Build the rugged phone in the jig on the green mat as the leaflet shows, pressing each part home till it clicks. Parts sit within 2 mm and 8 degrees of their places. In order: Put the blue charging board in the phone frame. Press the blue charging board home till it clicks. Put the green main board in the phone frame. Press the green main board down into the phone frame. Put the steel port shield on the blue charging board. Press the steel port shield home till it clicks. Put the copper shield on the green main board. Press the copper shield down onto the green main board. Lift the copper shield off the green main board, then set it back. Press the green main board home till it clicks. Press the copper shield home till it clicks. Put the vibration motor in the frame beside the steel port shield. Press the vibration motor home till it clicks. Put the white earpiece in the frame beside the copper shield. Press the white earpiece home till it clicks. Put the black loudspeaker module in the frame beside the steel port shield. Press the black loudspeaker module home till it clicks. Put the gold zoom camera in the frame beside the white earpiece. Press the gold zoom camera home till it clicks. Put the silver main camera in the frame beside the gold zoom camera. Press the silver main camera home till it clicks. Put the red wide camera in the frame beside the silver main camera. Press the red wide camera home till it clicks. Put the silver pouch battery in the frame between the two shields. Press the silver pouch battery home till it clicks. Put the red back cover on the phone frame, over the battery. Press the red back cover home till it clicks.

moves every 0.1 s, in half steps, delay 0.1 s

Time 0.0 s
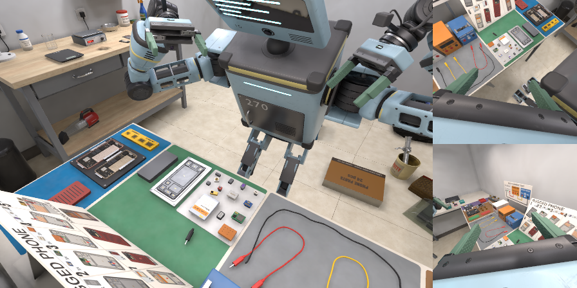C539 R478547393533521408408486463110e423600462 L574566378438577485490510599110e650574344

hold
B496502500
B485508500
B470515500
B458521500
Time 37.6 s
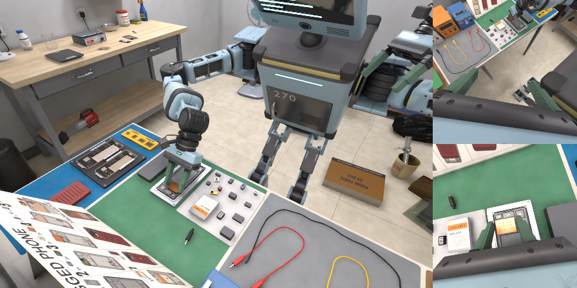C539 R466642370470584456418500557047e458595468 L605566395438577486490510599110e680574361

R500490500
R499496498
hold
R500498500500500500476
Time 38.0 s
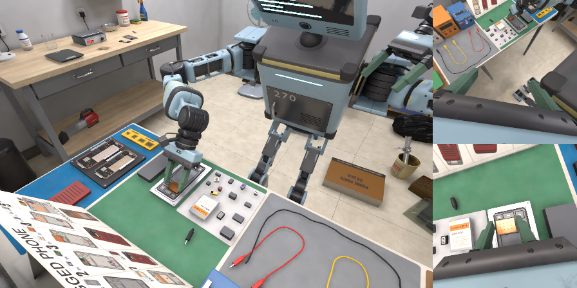C539 R466641370469584456418500557047e458594468 L605566395438577486490510599110e680574361

hold
R500500500
hold
hold
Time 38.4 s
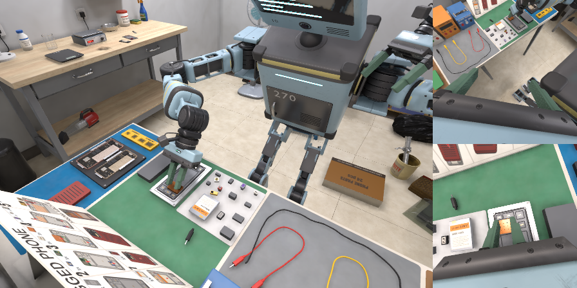C539 R466641370469584456418500557023e458594468 L605566395438577486490510599110e680574361

hold
R500504500
R500510500
R498516501
R498518501
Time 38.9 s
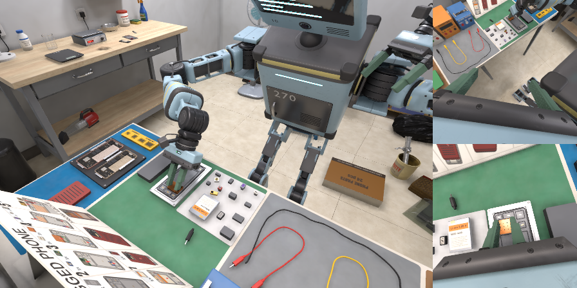C539 R466642370469584455418500557023e458595468 L605566395438577486490510599110e680574361

R498524501
R498530501
R498532501
hold
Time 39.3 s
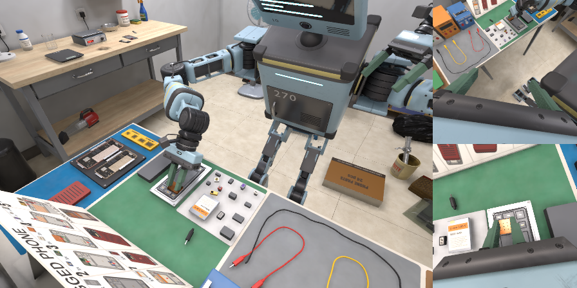C539 R466642370469583454418500557023e458596468 L605566396438577485490511599110e680574361

hold
R498518501 L489504491
R498506501e500492497 L477508485
R498488501e499484498 L457516474
R498472501502496499500 L441522466500500500460
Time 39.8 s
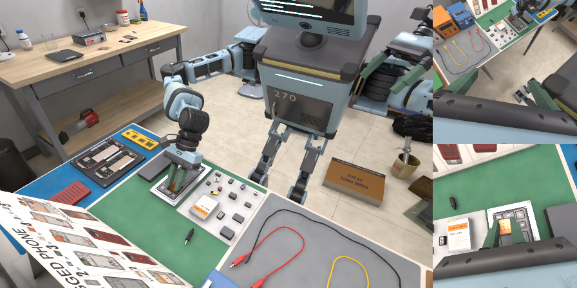C539 R466642370469584455418500557023e458594468 L602567393438577485490510599110e677575359

R500474500500482500500 L429528460500500500460
R502488499500470500517 L421532455500500500460
R502498499500466500500 L417536456498500501460
R500498497501466502500 L415538460498500501460e449524477
